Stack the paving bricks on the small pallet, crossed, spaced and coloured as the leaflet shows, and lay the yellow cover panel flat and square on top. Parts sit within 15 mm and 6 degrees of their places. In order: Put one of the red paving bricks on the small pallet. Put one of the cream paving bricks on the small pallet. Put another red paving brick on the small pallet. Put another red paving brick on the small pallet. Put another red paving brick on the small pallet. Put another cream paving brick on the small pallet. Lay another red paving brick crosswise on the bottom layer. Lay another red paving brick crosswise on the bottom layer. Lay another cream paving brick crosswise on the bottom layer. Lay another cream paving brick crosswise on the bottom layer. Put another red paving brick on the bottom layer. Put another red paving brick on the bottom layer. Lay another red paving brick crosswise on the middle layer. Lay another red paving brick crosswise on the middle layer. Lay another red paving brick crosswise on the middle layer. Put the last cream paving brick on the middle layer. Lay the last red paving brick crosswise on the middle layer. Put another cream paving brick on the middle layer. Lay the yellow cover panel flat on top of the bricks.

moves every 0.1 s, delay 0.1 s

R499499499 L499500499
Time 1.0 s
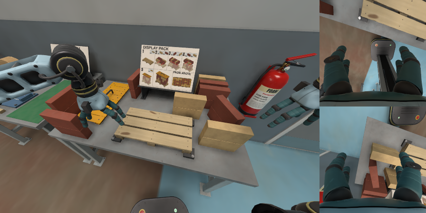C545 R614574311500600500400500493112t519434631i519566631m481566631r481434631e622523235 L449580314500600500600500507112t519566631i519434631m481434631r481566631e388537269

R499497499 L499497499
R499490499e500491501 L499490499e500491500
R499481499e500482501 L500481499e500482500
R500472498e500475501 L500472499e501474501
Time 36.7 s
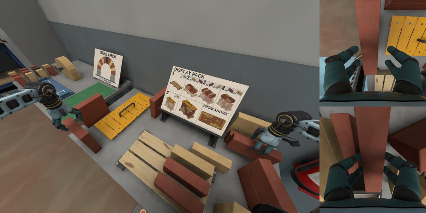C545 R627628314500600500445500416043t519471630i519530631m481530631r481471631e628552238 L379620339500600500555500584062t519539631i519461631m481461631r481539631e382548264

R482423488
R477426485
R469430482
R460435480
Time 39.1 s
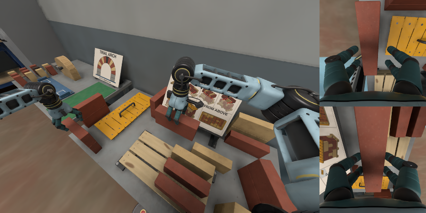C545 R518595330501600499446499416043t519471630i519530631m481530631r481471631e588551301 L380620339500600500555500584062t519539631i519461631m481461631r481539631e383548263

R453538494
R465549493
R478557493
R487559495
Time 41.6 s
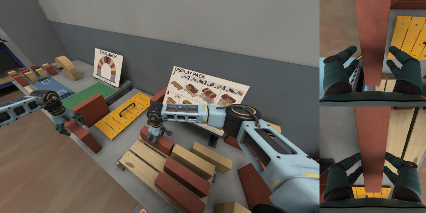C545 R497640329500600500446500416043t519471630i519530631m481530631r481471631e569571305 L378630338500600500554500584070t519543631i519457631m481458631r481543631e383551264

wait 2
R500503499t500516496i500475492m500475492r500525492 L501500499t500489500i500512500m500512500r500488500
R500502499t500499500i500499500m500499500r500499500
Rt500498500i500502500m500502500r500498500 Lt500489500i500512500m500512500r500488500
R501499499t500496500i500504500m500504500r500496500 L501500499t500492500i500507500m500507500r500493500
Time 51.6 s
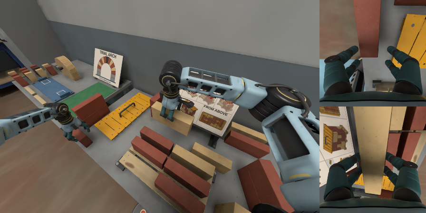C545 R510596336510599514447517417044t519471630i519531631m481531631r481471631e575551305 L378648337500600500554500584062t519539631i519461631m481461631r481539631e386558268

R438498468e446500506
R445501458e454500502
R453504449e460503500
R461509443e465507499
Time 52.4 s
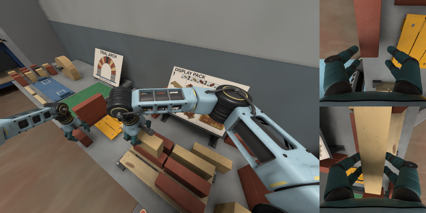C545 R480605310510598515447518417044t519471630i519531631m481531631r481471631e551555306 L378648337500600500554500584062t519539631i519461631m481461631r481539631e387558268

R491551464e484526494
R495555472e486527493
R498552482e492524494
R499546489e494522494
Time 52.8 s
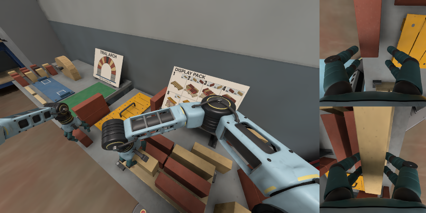C545 R475626296510598515447518417044t519471630i519531631m481531631r481471631e544566304 L378648337500600500554500584062t519539631i519461631m481461631r481539631e387558269

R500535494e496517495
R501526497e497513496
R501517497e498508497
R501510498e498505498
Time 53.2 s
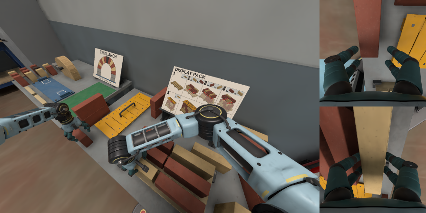C545 R475640295510598515447518417044t519471630i519531631m481531631r481471631e543571302 L378648338500600500554500584062t519539631i519461631m481461631r481539631e387558269

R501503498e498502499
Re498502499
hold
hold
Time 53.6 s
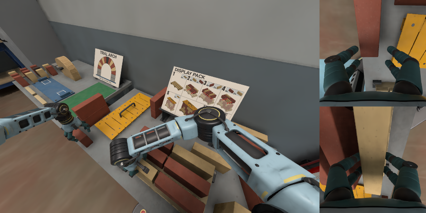C545 R475642295509598515447517417044t519471630i519531631m481531631r481471631e543572303 L378648338500600500554500584062t519539631i519461631m481461631r481539631e387558269

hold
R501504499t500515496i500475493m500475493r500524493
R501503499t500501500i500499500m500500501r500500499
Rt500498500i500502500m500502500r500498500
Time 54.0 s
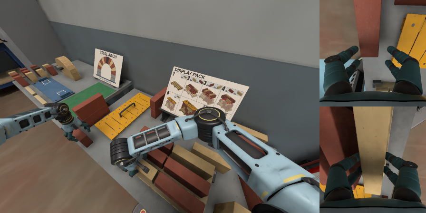C545 R475642295509599515447517417046t519469630i519531631m481531631r481469631e543572303 L378648338500600500554500584062t519539631i519461631m481461631r481539631e387558270

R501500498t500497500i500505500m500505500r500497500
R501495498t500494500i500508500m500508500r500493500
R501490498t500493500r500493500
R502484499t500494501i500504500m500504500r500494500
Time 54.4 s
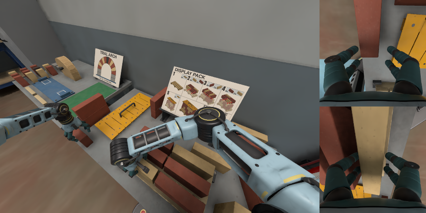C545 R475641295509598515447517417059t519463630i519538631m481538631r481463631e543572303 L378648338500600500554500584062t519539631i519461631m481461631r481539631e387558270

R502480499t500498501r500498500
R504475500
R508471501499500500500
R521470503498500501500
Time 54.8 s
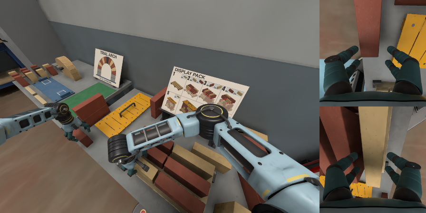C545 R476633295509599515447517417062t519461631i519539631m481539631r481460631e545568304 L378648338500600500554500584062t519539631i519461631m481461631r481539631e387558270

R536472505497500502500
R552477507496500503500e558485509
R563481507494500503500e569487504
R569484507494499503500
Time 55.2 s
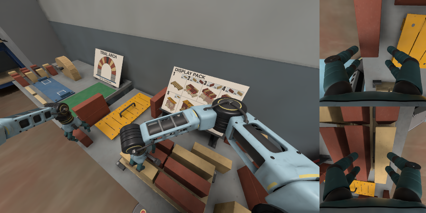C545 R490625297505599511447512416062t519461631i519539631m481539631r481460631e562564307 L378648338500600500554500584062t519539631i519461631m481461631r481539631e387558270

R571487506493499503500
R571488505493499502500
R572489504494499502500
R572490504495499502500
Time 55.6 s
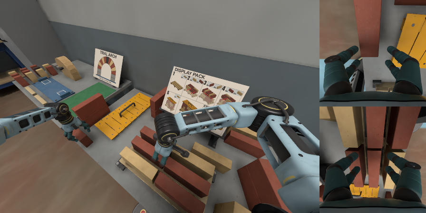C545 R513620299501600503448503415062t519461631i519539631m481539631r481460631e589561301 L378648338500600500554500584062t519539631i519461631m481461631r481539631e387558270

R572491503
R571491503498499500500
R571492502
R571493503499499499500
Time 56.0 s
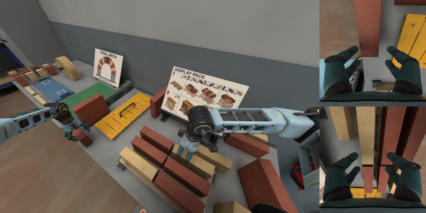C545 R537617301499600501449500414062t519461631i519539631m481539631r481460631e612558284 L378648338500600500554500584062t519539631i519461631m481461631r481539631e387558270

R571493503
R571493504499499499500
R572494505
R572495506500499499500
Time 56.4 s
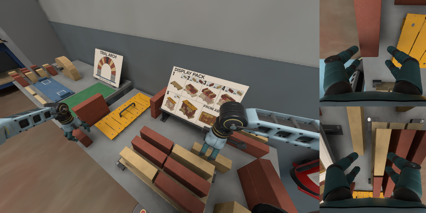C545 R560615303499600500450499414062t519461631i519539631m481539631r481460631e626555262 L378648338500600500554500584062t519539631i519461631m481461631r481539631e387558270

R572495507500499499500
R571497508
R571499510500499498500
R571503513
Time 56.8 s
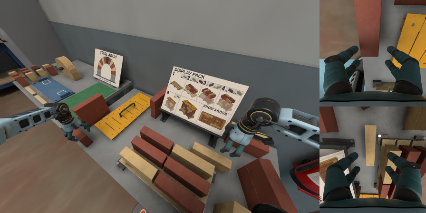C545 R581614306499600500450499413062t519461631i519539631m481539631r481460631e629553247 L378647338500600500554500584062t519539631i519461631m481461631r481539631e387558270

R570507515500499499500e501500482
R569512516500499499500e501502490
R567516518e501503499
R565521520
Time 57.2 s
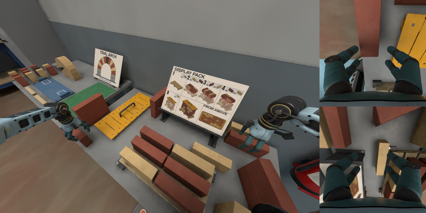C545 R607616312499600500452499412062t519461631i519539631m481539631r481460631e629552239 L378647338500600500554500584062t519539631i519461631m481461631r481539631e386558270

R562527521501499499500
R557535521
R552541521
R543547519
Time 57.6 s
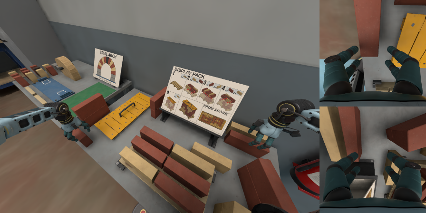C545 R626627320498600499453499412062t519461631i519539631m481539631r481460631e629553246 L378647338500600500554500584062t519539631i519461631m481461631r481539631e386558270

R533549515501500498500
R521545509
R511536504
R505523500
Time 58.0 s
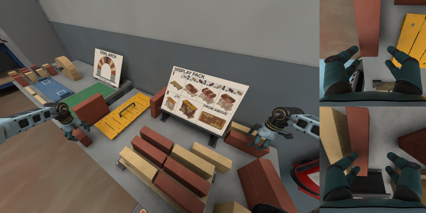C545 R634641324499600499453499412062t519461631i519539631m481539631r481460631e628556253 L378647338500600500554500584062t519539631i519461631m481461631r481539631e386558270

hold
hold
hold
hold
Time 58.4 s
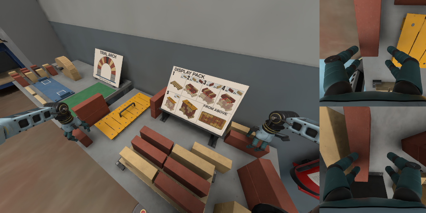C545 R635645324500600500453500412062t519461631i519539631m481539631r481460631e627557255 L378647338500600500554500584062t519539631i519461631m481461631r481539631e386558270

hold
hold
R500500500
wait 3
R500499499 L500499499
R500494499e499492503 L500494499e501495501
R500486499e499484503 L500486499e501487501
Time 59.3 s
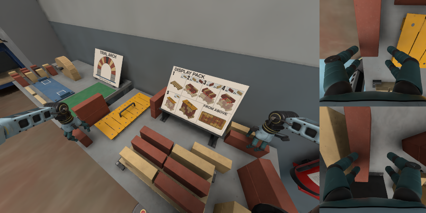C545 R635646324500600500453500412062t519461631i519539631m481539631r481460631e627557255 L378647338500600500554500584062t519539631i519461631m481461631r481539631e386558270

R500476499e499475503 L499477499e501478501
R500470499e500472501 L500471498e500472501
R500467499e500472500 L500468498e500471500
R499470499e500473501 L500470499e500472500
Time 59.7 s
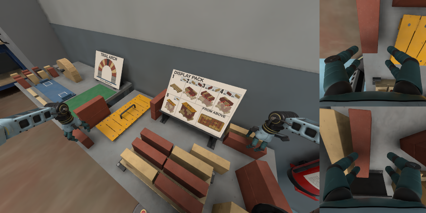C545 R636646324500600500453500412062t519461631i519539631m481539631r481460631e627557255 L378647338500600500554500584062t519539631i519461631m481461631r481539631e386558269

R499476499e499475503 L499476499e502476502
Re499483504 L499485499e502484503
R500494499
hold
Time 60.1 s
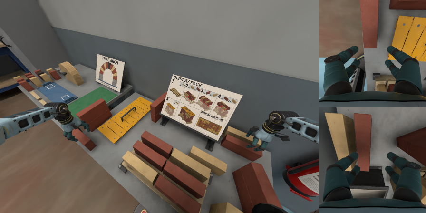C545 R635646324500600500453500412062t519461631i519539631m481539631r481460631e627557256 L378647338500600500554500584062t519539631i519461631m481461631r481539631e386558270

R500498499
hold
hold
hold
B503500498
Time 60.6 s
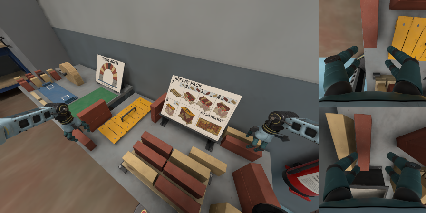C545 R635646324500600500453500412062t519461631i519539631m481539631r481460631e627557256 L378647338500600500554500584062t519539631i519461631m481461631r481539631e386558270

B513501492
B525503484
B534504479
B535503479
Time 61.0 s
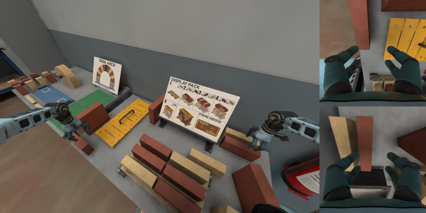C545 R635646325500600501453500412062t519461631i519539631m481539631r481460631e627557257 L377647339500600500554500584062t519539631i519461631m481461631r481539631e386558269

B528502483
L501498497 B515502491
hold
hold
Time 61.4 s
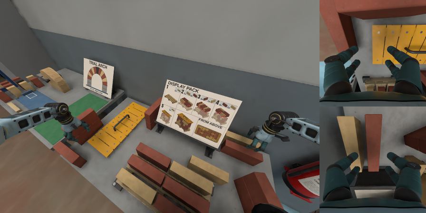C545 R636646323500600500453500412062t519461631i519539631m481539631r481460631e627557253 L378648337500600500554500584062t519539631i519461631m481461631r481539631e386558267

hold
hold
hold
hold
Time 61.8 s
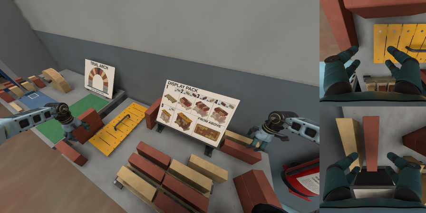C545 R635646325500600500453500412062t519461631i519539631m481539631r481460631e627557256 L378647338500600500554500584062t519539631i519461631m481461631r481539631e386558270

hold
hold
hold
hold
